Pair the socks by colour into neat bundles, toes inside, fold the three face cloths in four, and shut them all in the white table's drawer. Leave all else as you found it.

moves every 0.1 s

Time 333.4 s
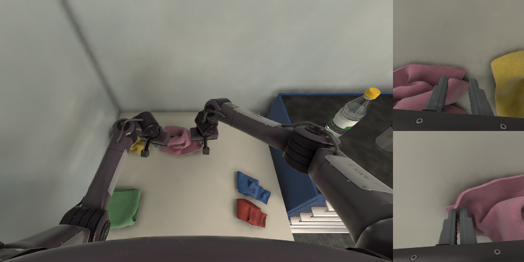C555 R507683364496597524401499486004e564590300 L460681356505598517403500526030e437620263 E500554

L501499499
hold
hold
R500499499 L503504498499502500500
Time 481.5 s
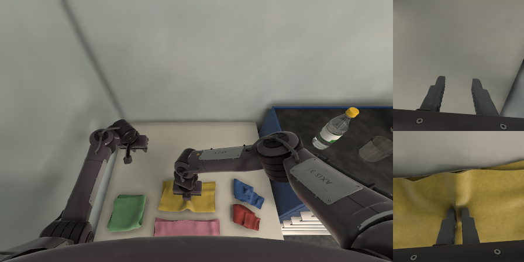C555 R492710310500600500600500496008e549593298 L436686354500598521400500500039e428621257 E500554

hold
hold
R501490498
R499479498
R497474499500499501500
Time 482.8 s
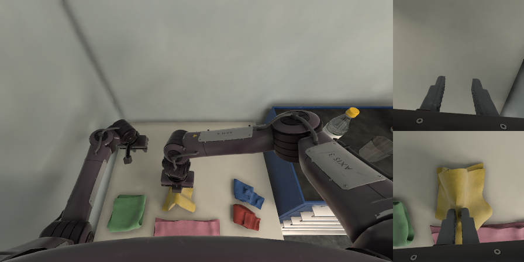C555 R482682309493600500600507497008e554583304 L436686354500598521400500500039e428621256 E500554

R483481499500500503500
R481482499500500504500
R480482499500500506500
R478483499500500506500
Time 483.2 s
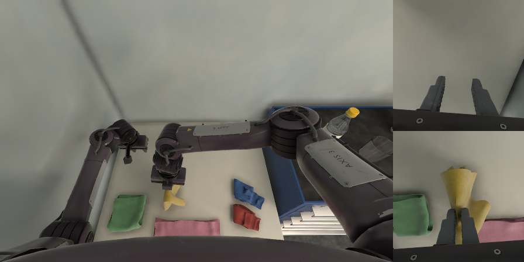C555 R473675309486599500599514497008e552580305 L436686354500598521400500500039e429621256 E500554

R479486499500500505500
R486492499500500504500
R496497499
hold
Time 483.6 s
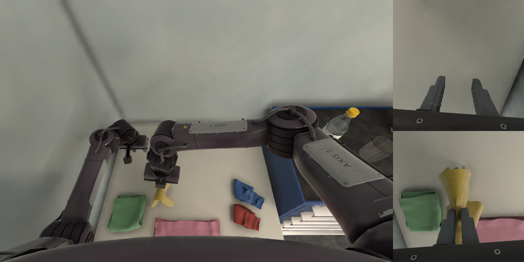C555 R468672309482598500598518497008e551580305 L436686354500598521400500500039e429621256 E500554

hold
hold
hold
hold
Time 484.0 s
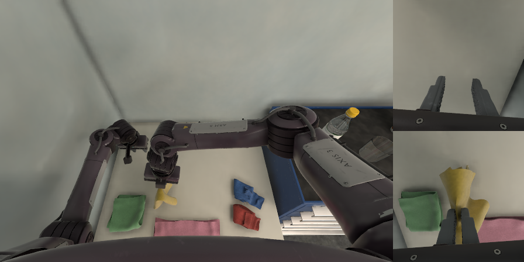C555 R468672309482598500598518497008e550580305 L436686354500598521400499500039e428621256 E500554

hold
hold
R502499498
hold
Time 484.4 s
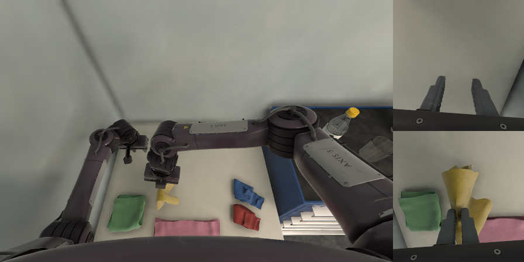C555 R468672309482598500598518497008e551580305 L436686354500598521400500500039e429621256 E500554

hold
hold
hold
hold
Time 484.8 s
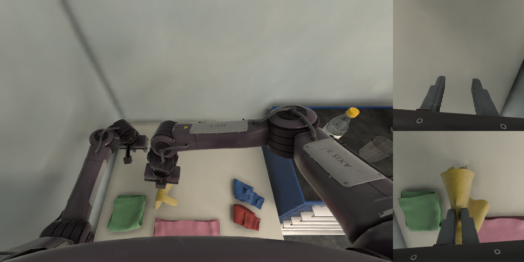C555 R468672309482598500598518497008e551580305 L436686354500598521400500500039e429621256 E500554

hold
hold
hold
hold
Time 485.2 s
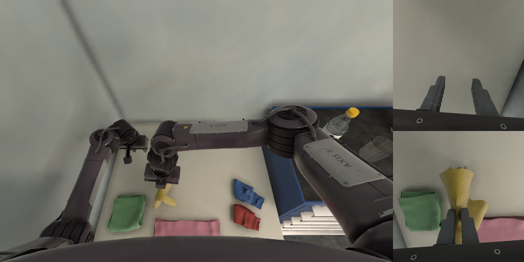C555 R468672309482598500598518497008e551580305 L436686354500598521400500500039e428621256 E500554

hold
hold
hold
hold
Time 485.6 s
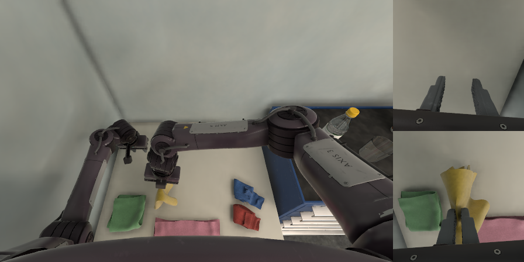C555 R468672309482598500598518497008e551580305 L436686354500598521400500500039e428621256 E500554

hold
hold
hold
hold
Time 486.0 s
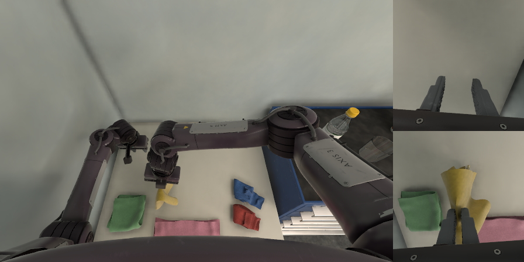C555 R468672309482598500598518497008e551580305 L436686354500598521400500500039e428621256 E500554

hold
hold
hold
hold
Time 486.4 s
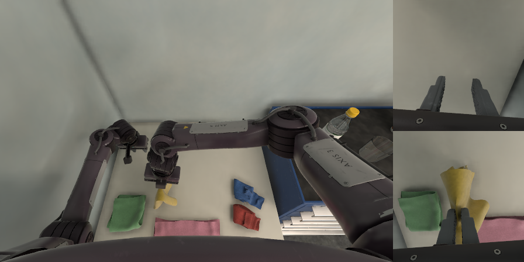C555 R468672309482598500598518497008e551580305 L436686354500598521400500500039e428621256 E500554

hold
hold
hold
hold
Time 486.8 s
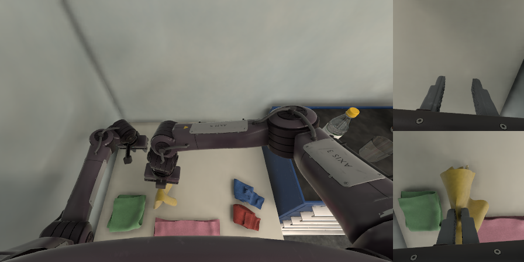C555 R468672309482598500598518497008e551580305 L436686354500598521400500500039e428621256 E500554

hold
hold
hold
hold
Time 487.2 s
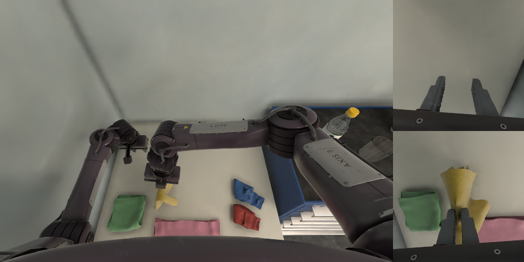C555 R468672309482598500598518497008e551580305 L436686354500598521400500500039e428621256 E500554

hold
hold
hold
hold
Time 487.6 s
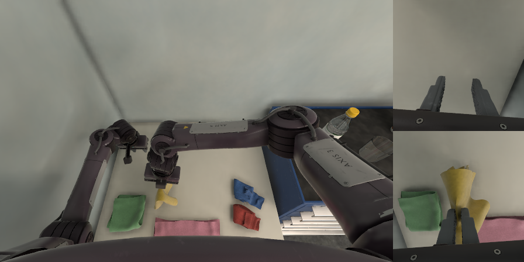C555 R468672309482598500598518497008e551580305 L436686354500598521400500500039e428621256 E500554

hold
hold
hold
hold
hold
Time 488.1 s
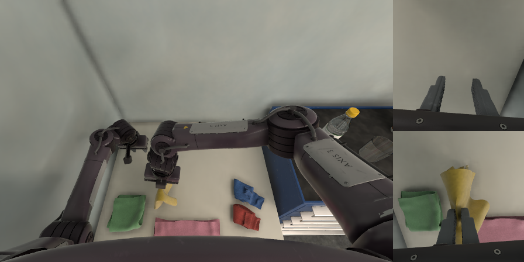C555 R468672309482598500598518497008e551580305 L436686354500598521400500500039e428621256 E500554

hold
hold
R500500499500500507500
R501501499500500514500e532505499
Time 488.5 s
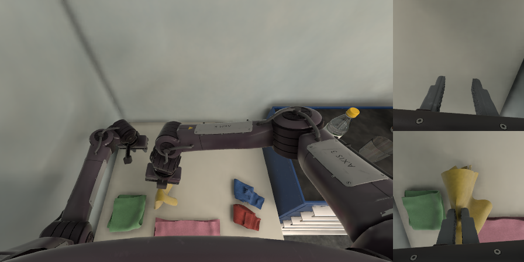C555 R468672309476597500597524496008e554581305 L437687354500598521400500500039e429621256 E500554

R508504499500500516500
R515508499500500516500
R526515499500500515500
R535520499501500514500
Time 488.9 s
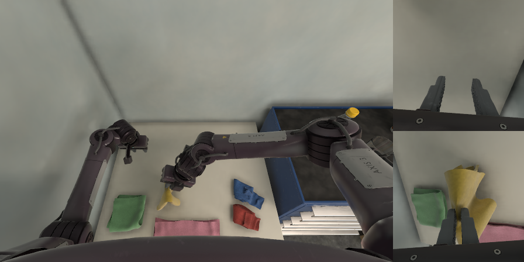C555 R476678309455589500589545497007e573584301 L436687354500598521400499500039e428621256 E500554

R538522498500500511500
R537521499500500508500
R535521499500500507500
R533521499500500506500
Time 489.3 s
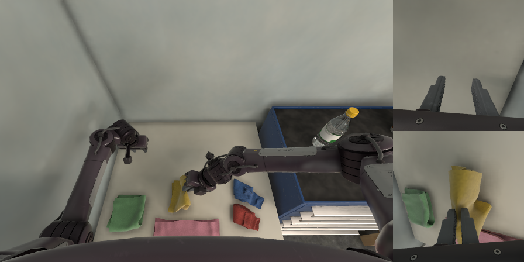C555 R492687309444583500583556496007e590588293 L436687354500598521400499500039e428621257 E500554

R533521499
R531520499500500500500e510499494
R529520499500500498500
R527518500501500497500
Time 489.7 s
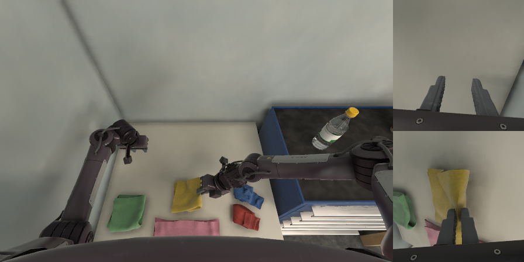C555 R505697309445583500583555497007e596588289 L436687354499598521400499500039e428621257 E500554

R525517499500500496500
R523516498500500496500
R522515498500500495500
R520514499500500493500
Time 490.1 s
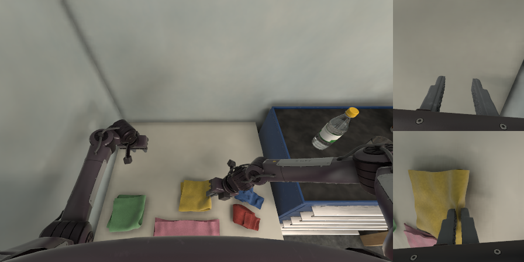C555 R515704309451587500587549497007e597589288 L436687354499598521400499500039e428621257 E500554

R518512500500500493500
R514510499500500494500
R509506499
R503502499500500498500
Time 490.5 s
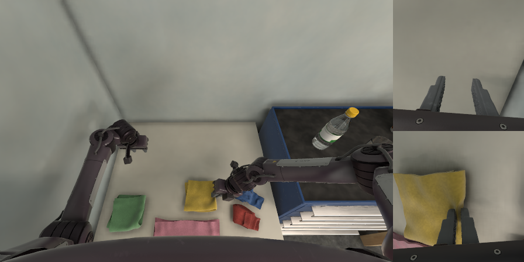C555 R520707309457590500590543497007e597589288 L436687354499598521400499500039e428621257 E500554

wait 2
R500499499500500500515 L500499499
hold
R501500499
hold
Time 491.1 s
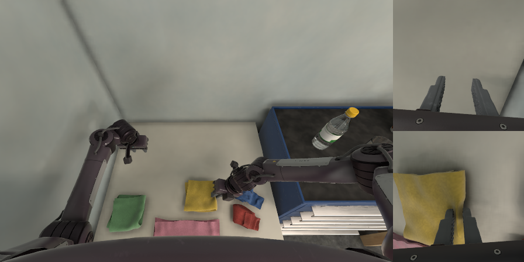C555 R520708309457590499590543497019e597589288 L436687354499598521400499500039e428621257 E500554

hold
R500499499
hold
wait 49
R506497499
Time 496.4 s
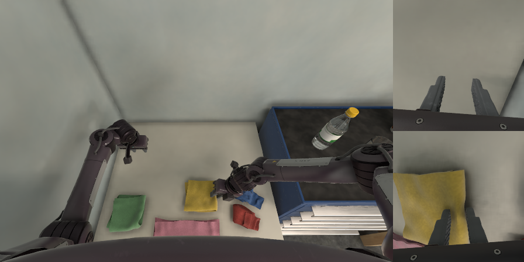C555 R521707309457590499590543497022e597589288 L436687354499598521400499500039e428621257 E500554

R511495499
R511492499501500499500
R509489499501500498500
R506484500500500495500
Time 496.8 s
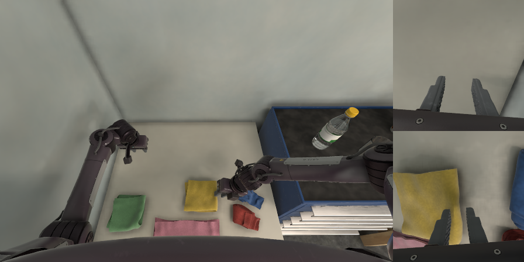C555 R525703309460592500591540497022e600586287 L436686354499598521400499500039e428621257 E500554

R505480502500500492500
R502480503501500490500
R498483503501500490505
R489485504502500490500
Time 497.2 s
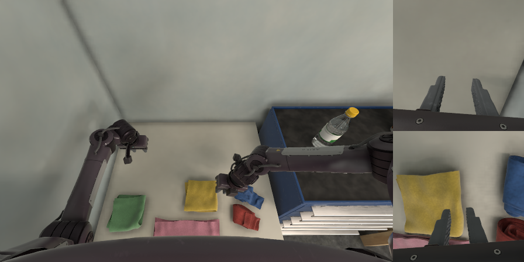C555 R525695311473596502596527497022e600581290 L436687354499598521400499500039e428621257 E500554

R480486505503500490508
R471488506504499490500e463500523
R468491507504499490500
R479495503502500494500
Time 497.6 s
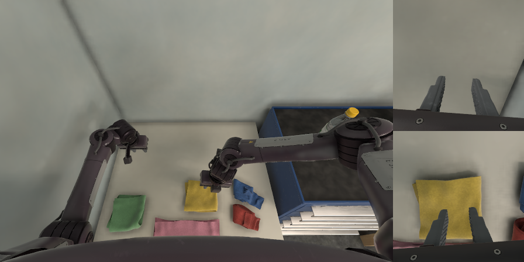C555 R513691314487599507599513499030e587581298 L436687354499598521400499500039e428621256 E500554

R492498500
hold
hold
hold
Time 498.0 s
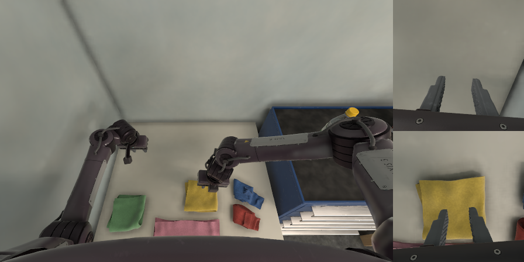C555 R513691314487599507599513499030e584582299 L436686354499598521400499500039e428621257 E500554

hold
R493500487499500498503
R487500474499500497505
R484501469499499497500
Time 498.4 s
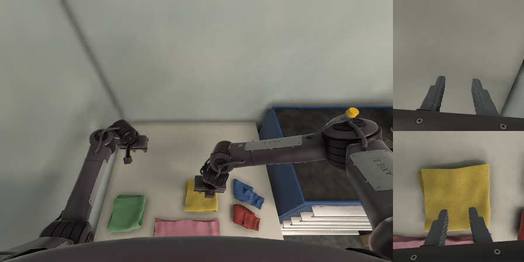C555 R509691307490599506600510499030e581583299 L436687354499598521400499500039e428621256 E500554

R485502469498499497507
R485502469498499497500
R486503470498500497503
R487504470498500497500
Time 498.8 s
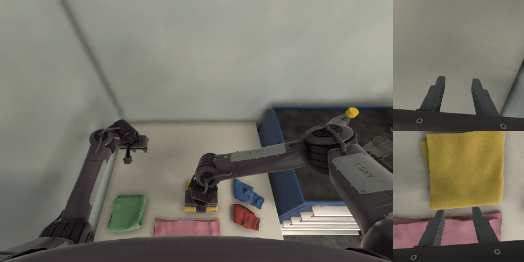C555 R503693294495600503600505499040e574588300 L436687354500598521400499500039e428621257 E500554

R487504470499499497500
R488505470499499498500
R488507470499500498500
R489509471
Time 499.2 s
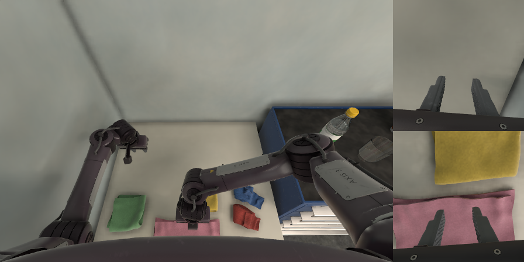C555 R497696281498600501600502500040e565594297 L436687354500598521400499500039e428621257 E500554

R489511470499500499500e481511494
R489512470499500499500
R490511473
R495507483
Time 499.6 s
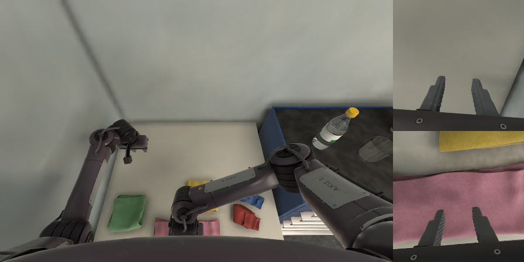C555 R492701270500600500600500500040e558599294 L436687354500598521400500500039e428621257 E500554

R499502494500500500500
hold
hold
hold
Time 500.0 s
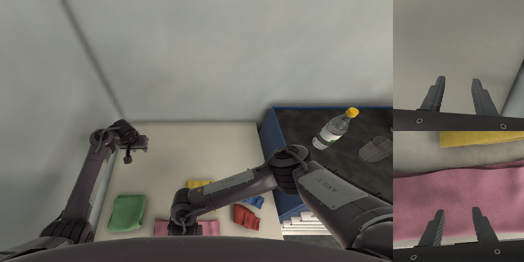C555 R492701269500600500600500500040e557600293 L436687354500598521400499500039e428621257 E500554

hold
R501508498
R501517497
R501521497500499500500
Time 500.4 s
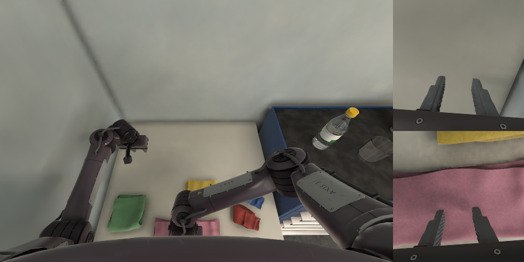C555 R492706269500600500600500500040e556601292 L436687354500598521400500500039e428621257 E500554

R500519498
R500511498
hold
hold
hold
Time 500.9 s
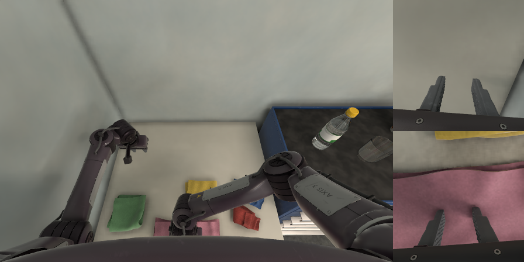C555 R492710269500600500600500501040e554603291 L436687354500598521400499500039e428621257 E500554

hold
R501501499
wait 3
R501501499500500500490
R501502499500500500490
R501501499500500500490
R502501499
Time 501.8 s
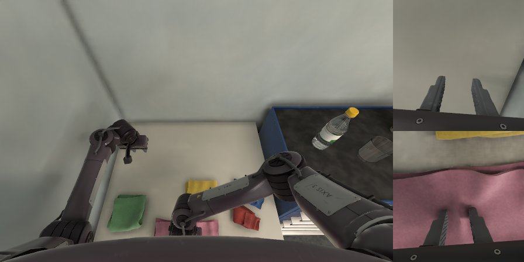C555 R492710269500600500600500501031e554603291 L436687354500598521400500500039e428621257 E500554

hold
hold
R502502499500500500490
R502502499500500500490
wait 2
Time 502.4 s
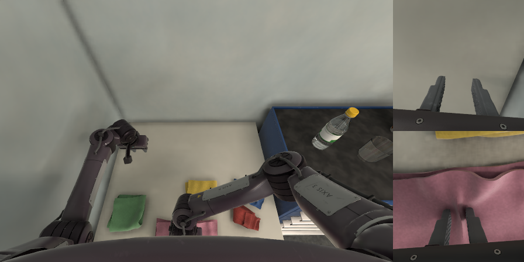C555 R492710268500600500600500501021e554603291 L436687354500598521400499500039e428621257 E500554

R502502500500500500492
hold
hold
R502501500
R502502500500500500493
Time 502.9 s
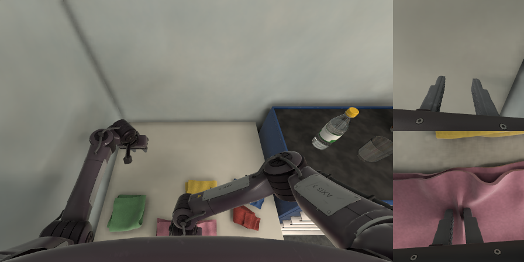C555 R492710268499600500600501501014e555603291 L436687354500598521400500500039e428621257 E500554

R502502500
hold
hold
hold
hold
hold
hold
hold
hold
hold
hold
hold
hold
hold
hold
hold
hold
hold
hold
hold
hold
hold
hold
hold
hold
hold
hold
hold
R502503500
R502502500
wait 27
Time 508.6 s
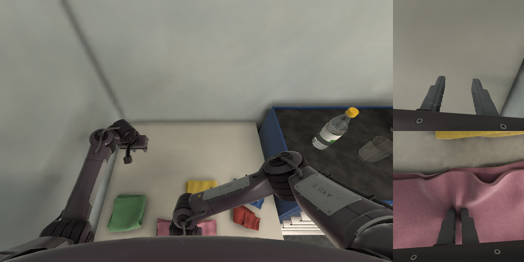C555 R492710269499600499600501501008e555603291 L436687354500598521400500500039e428621257 E500554

R500491501501501499500
R498480502
R496475502
R495474502500501500495
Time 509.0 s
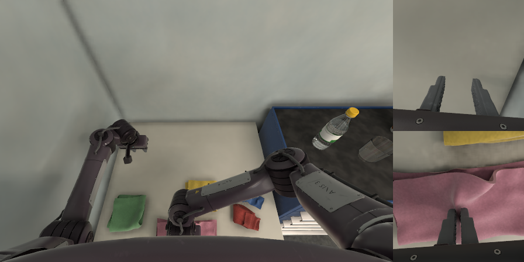C555 R491702269500600500600500500006e555601292 L436687354500598521400500500039e428621257 E500554

R494475502500501501500
R492475501500500502500
R490475501501500503500
R488476500501500503500
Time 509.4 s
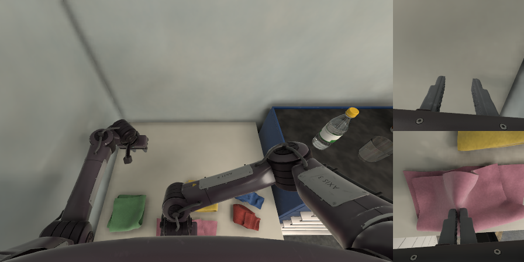C555 R486691270496600501600504500004e555599295 L436687354500598521400500500039e428621257 E500554

R487477500500500503500
R486477500500500503500
R486479501500500504500
R484480500500500505500
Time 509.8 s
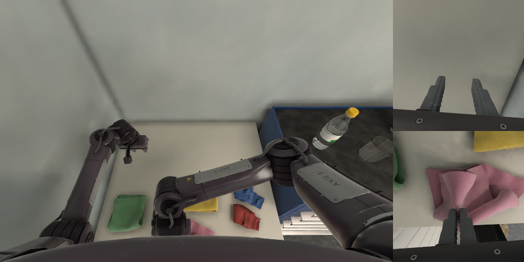C555 R480681271491600501600509500004e554596296 L436687354500598521400500500039e428621257 E500554

R482481500500500507500
R480482500500500508500
R478484500500500509500
R478485500500500509500
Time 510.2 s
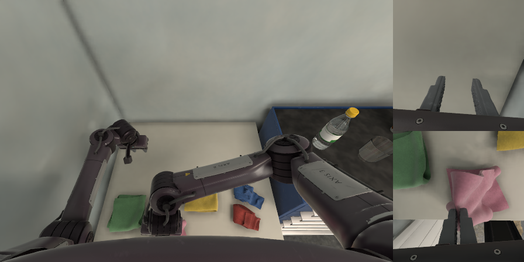C555 R470674271479598501598521500004e553595297 L436687354500598521400499500039e428621257 E500554

R487491499
R496497499500500502500
hold
hold
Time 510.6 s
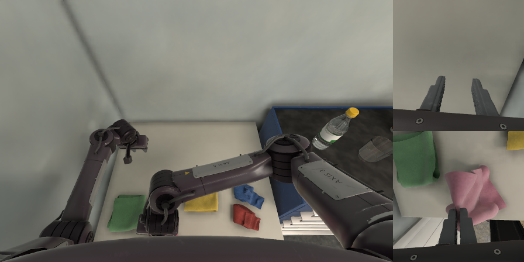C555 R468672271477597500597523500004e553594297 L436687354500598521400500500039e428621257 E500554

hold
hold
hold
hold
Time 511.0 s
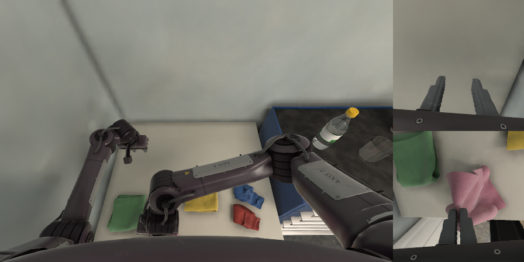C555 R468672271477597500597523500004e553594297 L436687354500598521400500500039e428621257 E500554

hold
hold
hold
hold
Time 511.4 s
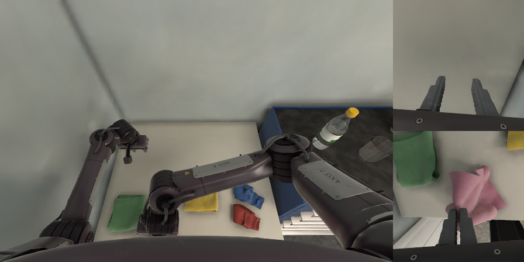C555 R468672271477597500597523500004e553594297 L436687354500598521400500500039e428621257 E500554

hold
hold
hold
hold
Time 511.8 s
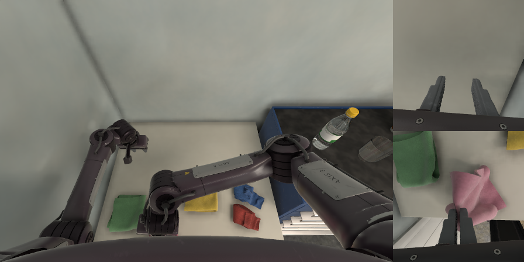C555 R468672271477597500597523500004e553594297 L436687354500598521400500500039e428621257 E500554

hold
hold
hold
hold
